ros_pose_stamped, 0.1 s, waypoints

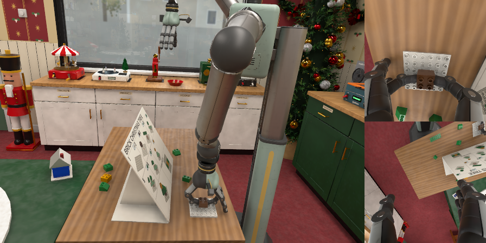R 409 -38 526, 0 0 -100, 0 100 0, 126, tips 0 -75 145, 23 74 147, 0 74 147, -23 74 147. L 131 429 21, -1 -1 -100, 96 27 -1, 26, tips 0 23 128, 23 -78 145, 0 -20 129, -23 -78 145. Base. Camera 64 1168 621, 20 -91 -36, -97 -24 6
right_pose: {position: {x: 0.4095, y: -0.0377, z: 0.5260}, orientation: {x: 0.000, y: -1.000, z: 0.001, w: 0.001}}
right_gripper: {position: 0.1261}
right_thumb: {thumb_x: 0.0000, thumb_y: -0.0753, thumb_z: 0.1451}
right_index: {index_x: 0.0230, index_y: 0.0736, index_z: 0.1467}
right_middle: {middle_x: 0.0000, middle_y: 0.0736, middle_z: 0.1467}
right_ring: {ring_x: -0.0230, ring_y: 0.0736, ring_z: 0.1467}
left_pose: {position: {x: 0.1309, y: 0.4288, z: 0.0207}, orientation: {x: 0.603, y: 0.797, z: -0.006, w: 0.000}}
left_gripper: {position: 0.0256}
left_thumb: {thumb_x: 0.0000, thumb_y: 0.0229, thumb_z: 0.1279}
left_index: {index_x: 0.0230, index_y: -0.0778, index_z: 0.1452}
left_middle: {middle_x: 0.0000, middle_y: -0.0204, middle_z: 0.1294}
left_ring: {ring_x: -0.0230, ring_y: -0.0780, ring_z: 0.1445}
base: {forward: 0.0000, left: 0.0000, turn_left: 0.000}

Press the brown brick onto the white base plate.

right_pose: {position: {x: 0.4098, y: -0.0366, z: 0.5258}, orientation: {x: 0.000, y: -1.000, z: 0.000, w: 0.001}}
left_pose: {position: {x: 0.1305, y: 0.4287, z: 0.0190}, orientation: {x: 0.606, y: 0.796, z: -0.003, w: 0.002}}
left_gripper: {position: 0.0112}
left_thumb: {thumb_x: 0.0000, thumb_y: 0.0082, thumb_z: 0.1205}
left_index: {index_x: 0.0230, index_y: -0.0782, index_z: 0.1447}
left_middle: {middle_x: 0.0000, middle_y: 0.0038, middle_z: 0.1153}
left_ring: {ring_x: -0.0230, ring_y: -0.0776, ring_z: 0.1447}
base: {forward: -0.0004, left: 0.0003, turn_left: 0.000}
